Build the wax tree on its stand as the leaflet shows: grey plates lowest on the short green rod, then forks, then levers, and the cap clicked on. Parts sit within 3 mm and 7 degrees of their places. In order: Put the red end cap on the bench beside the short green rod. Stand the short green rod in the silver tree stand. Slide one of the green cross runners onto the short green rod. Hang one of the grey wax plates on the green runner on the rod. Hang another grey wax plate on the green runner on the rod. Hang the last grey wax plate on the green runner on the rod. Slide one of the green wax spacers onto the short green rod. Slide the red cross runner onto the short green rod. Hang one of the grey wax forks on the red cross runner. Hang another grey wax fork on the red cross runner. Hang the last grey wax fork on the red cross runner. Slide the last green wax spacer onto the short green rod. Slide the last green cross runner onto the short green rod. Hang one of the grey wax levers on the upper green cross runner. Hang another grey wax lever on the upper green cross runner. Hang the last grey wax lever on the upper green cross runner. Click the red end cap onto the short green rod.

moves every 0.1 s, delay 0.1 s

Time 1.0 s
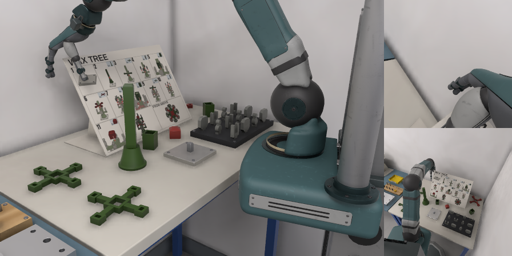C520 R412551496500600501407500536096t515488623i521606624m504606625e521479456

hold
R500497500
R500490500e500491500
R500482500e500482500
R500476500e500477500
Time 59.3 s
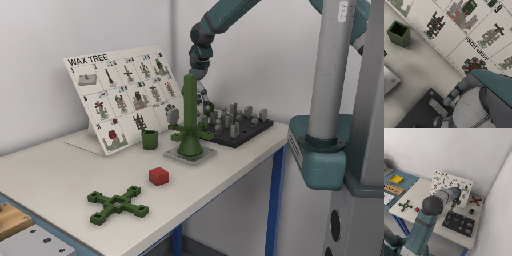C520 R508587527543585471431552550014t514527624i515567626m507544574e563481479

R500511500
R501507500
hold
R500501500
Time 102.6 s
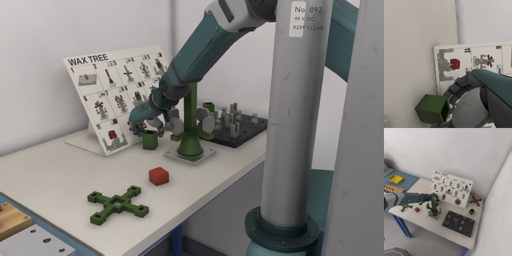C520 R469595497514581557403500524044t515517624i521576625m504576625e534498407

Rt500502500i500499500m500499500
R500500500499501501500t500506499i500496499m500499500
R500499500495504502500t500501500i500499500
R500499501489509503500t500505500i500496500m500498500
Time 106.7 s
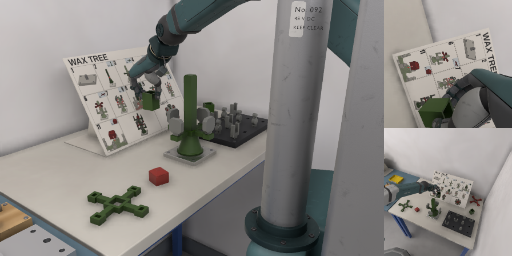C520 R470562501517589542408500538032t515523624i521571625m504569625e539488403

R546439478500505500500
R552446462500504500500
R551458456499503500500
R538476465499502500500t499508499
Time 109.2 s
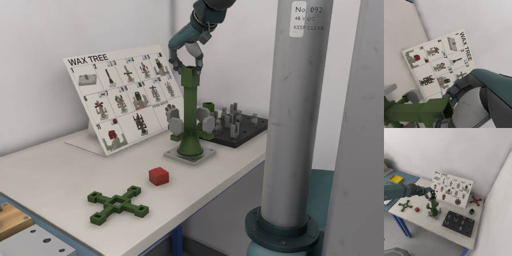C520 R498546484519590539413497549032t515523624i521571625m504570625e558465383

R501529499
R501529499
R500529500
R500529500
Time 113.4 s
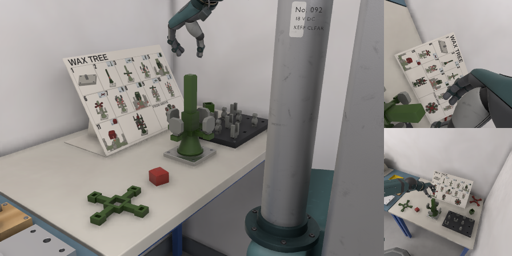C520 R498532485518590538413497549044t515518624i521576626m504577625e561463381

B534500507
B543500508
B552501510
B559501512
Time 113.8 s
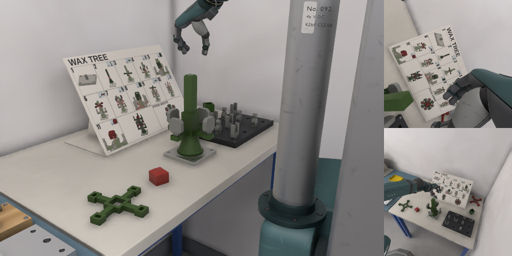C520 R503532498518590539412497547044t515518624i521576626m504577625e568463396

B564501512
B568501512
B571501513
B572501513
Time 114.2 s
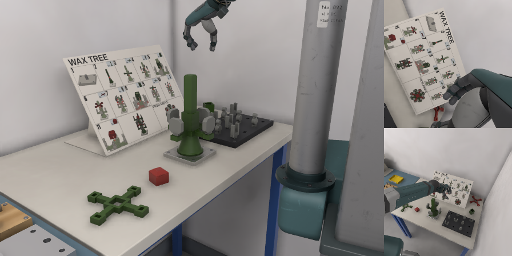C520 R509532521516591539410497544044t515518624i521576626m504577625e578463421

B572501513
B570501513
B566501512
B560501511
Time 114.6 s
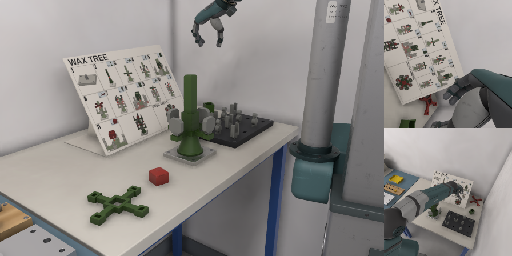C520 R515533544514591540409497540044t515518624i521576626m504577625e588463447

B554500510
B546500508
B537500507
B528500506
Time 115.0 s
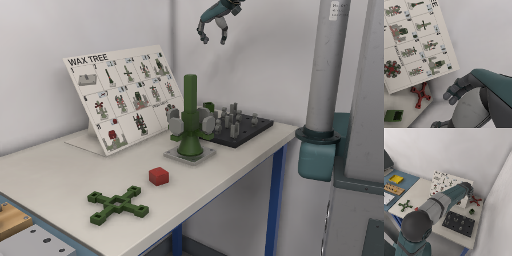C520 R519533561513591540408497538044t515518624i521576626m504577625e594463465

B518500504
hold
hold
hold
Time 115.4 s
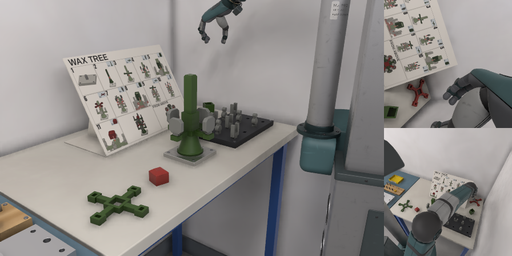C520 R519532564513591540407497537044t515518624i521576626m504577625e595463469

Rt500499500i500502500m500499500 B501500500
Rt500492501i499509501m500489495
Rt500482501i497519501m501475479
Rt500475499i495521499m502469460
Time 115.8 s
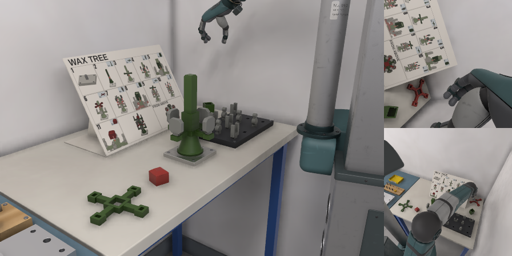C520 R520533565513591540407497537050t515510625i520586627m504564618e596463470

Rt500478498i495519497m502481461
Rm501492474
Rm501499488
Rm500499494
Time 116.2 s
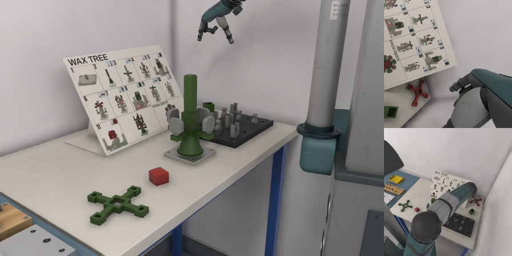C520 R519532564513591540407497537071t515488623i515605624m506544578e596463469

Rm500500496
R499507502499502501500t500511501i500489501
R496520507497504503500
R492534515495510507500t500514501i500486501
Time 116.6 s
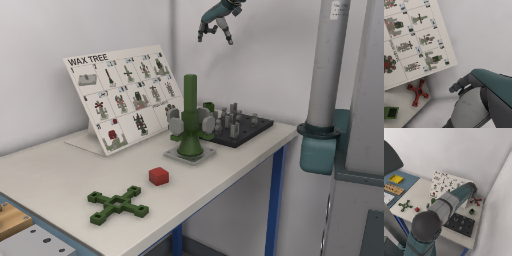C520 R519536565513592538408496540058t515496624i515596625m506544574e594464471

R486543525491516512500t500512500i500487500
R482548532488522515500t500512500i500487500
R479552538486526518500t500512500i500488500
R479553541485528520500t500512500i500488500
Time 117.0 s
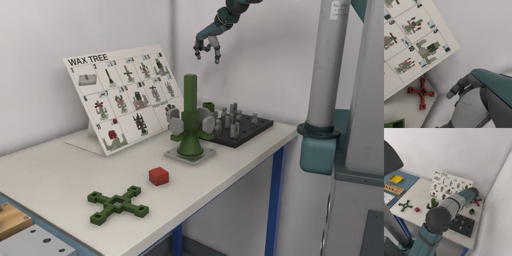C520 R511556577502598520426489566037t515510624i515581625m506544574e585475485

R479553542486528521500t500510500i500488500
R479553541486528521500t500509500i500495500
R479554541486528521500t500508500i500495500
R481552540487527520500t500501499i500495499
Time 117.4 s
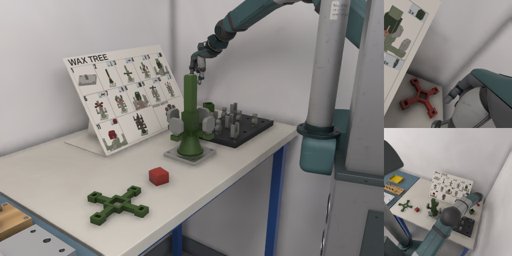C520 R501578593478598501461490592020t515522625i515571625m506544574e575497501

R483548537488524519500t500503500i500497500
R487537529491520516500t500502500i500498500
R491525519494514511500t501507499i501495499m500500498
R496513511497507506500t500501500i500498500m500500501
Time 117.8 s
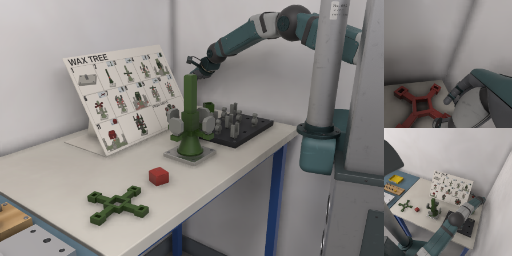C520 R494594605458591496490500599015t515526624i516567625m506544574e571519510

R499505505500503503500i500502500m500500501
Ri499503501
hold
R500500500500500500500
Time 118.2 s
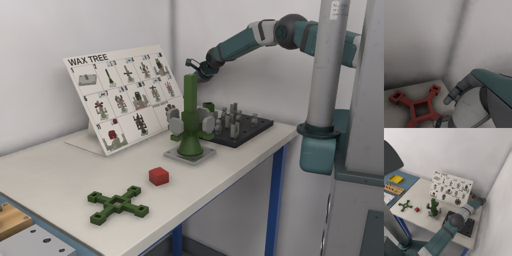C520 R494595606456590497492500600016t515525624i515568626m506544574e571522510

R500500501
hold
hold
R501501500
R501503500
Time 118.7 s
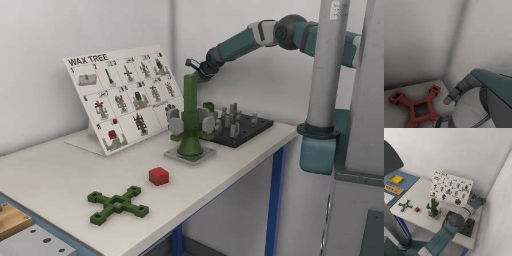C520 R494595606456590497492500600016t515525624i515568626m506544574e571522510

R501509500
R500514500
R500514500
R500511500
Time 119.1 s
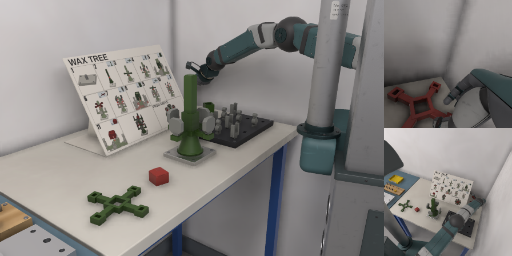C520 R494599606456590497492500600016t515525624i515568626m506544574e570525511

R500507500
R500504500
hold
hold
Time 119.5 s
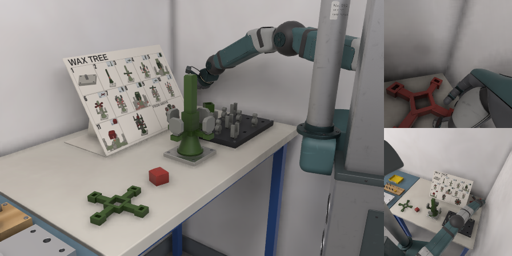C520 R494602606456590497492500600016t515525624i515568626m506544574e570527511

Rt500506500i500494500
hold
Ri500493500
Rt500504500i501493500
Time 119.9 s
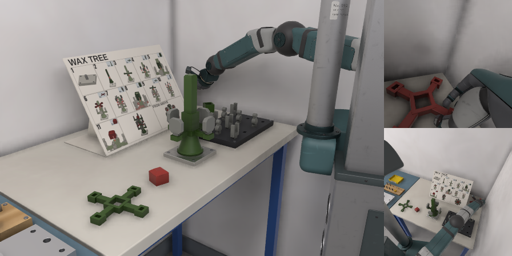C520 R494602606456590497492500600008t515530624i515563626m506544574e570527511

Rt500504500i501493500
Rt500504500i501493500
Rt500501500i500497499
Rt500505498i501493497m500500498
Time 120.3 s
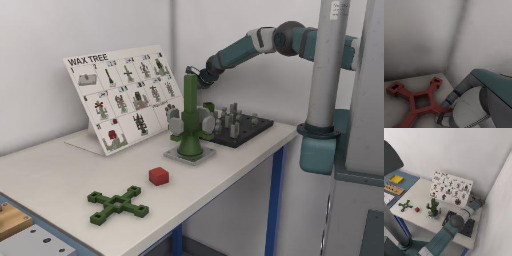C520 R494602606456590497492500600004t515532625i516558627m506544574e570527511

Rm500500497
R501500499500502502500t500508498i501493498m500500497
R502500498500505506500t500507499m500500497
R502500497500507509500m500500497
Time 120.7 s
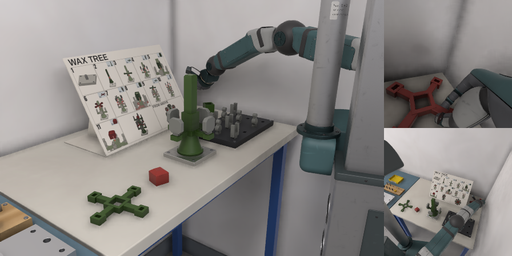C520 R494602606454589498494500600003t515532624i516557626m506544572e570526511

R502501496500508510500
R502501496500507510500m500500497
R502501497500506509500t501505499i501494499
R501501498500504506500t500502500i500498500m500500501
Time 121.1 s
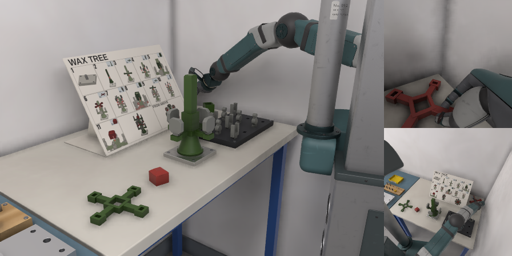C520 R494602604441580504506500600003t515533625i516558626m506544568e571520510

Rt500499500i500501500
Rt500497500i500503499
Rt500495499i499505499
Rt500495499i499507499m500500502
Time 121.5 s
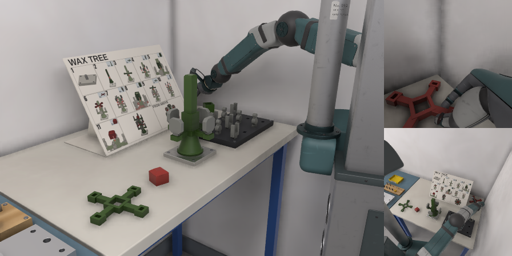C520 R494602604439579504507500600007t515530625i516560626m506544570e571520510

Rt500499500i499505500
Rt500501500i500502500m500500502
Rm500500502
hold
Rt500501500m500500502
hold
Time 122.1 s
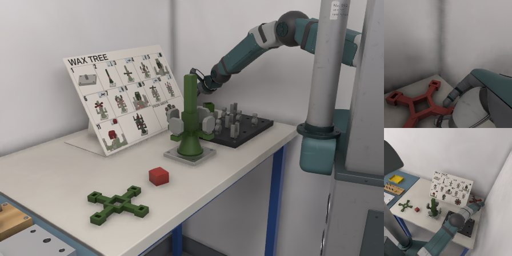C520 R494602604439579504507500600010t515529624i515564626m506544574e571520510

hold
R500499500500497496500
R499499500500494492500t500505500i500495500
hold
Rt500505500i500494500
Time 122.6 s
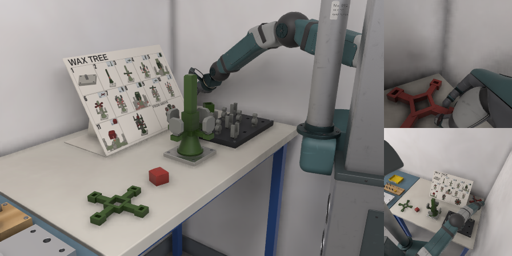C520 R494602604445583501502500600005t515533624i515561626m506544574e571521510

R500499500500500499500t500505500i501494500
Rt500503499i500496499
R500500500500500500500t501509497i502491497m500500498
Rt502514495i503486494m500500497
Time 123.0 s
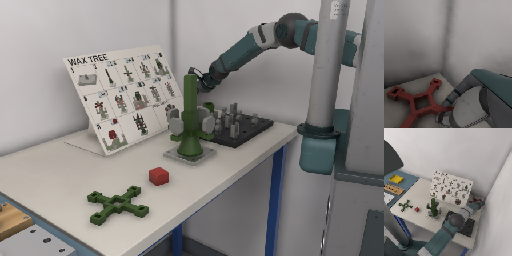C520 R494602604445584501502500600003t515534625i516559626m506544574e571521510

Rt502516494i503485494
Rt501516494i502484494m500500497
Rt501516495m500500497
Rm500500497
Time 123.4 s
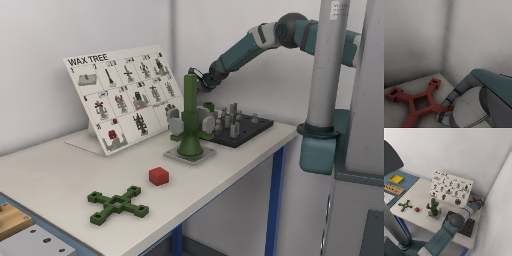C520 R494602604445584501502500600001t515535624i516558625m506544569e571521510

Rm500500497
hold
R500499500m500500497
R500496500
R500493500t503516495m500500497
R501486499
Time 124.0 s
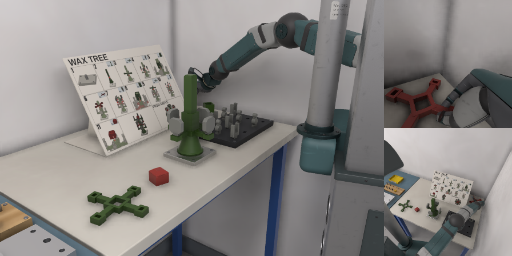C520 R494602604445583501502500600001t515535624i516559625m507544566e571521510

R501479500
R500466500m500501498
R500456500
R500446499
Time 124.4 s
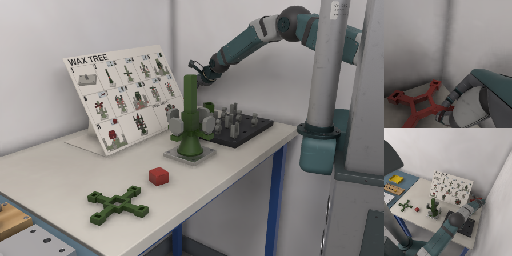C520 R494591604445583501502500600002t515535624i516559626m507545563e572512508

R500440499
R501437497
R505437493
R513436482
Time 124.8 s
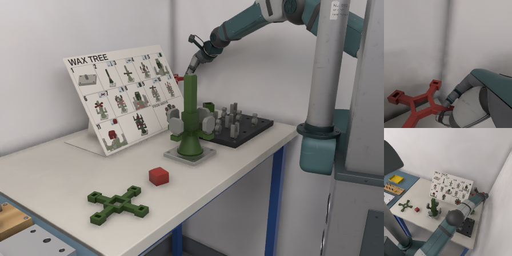C520 R495566604445583501502500600002t515535624i516559626m507545563e576499503

R522437470
R531441457
R538447448
R541461444499500499500
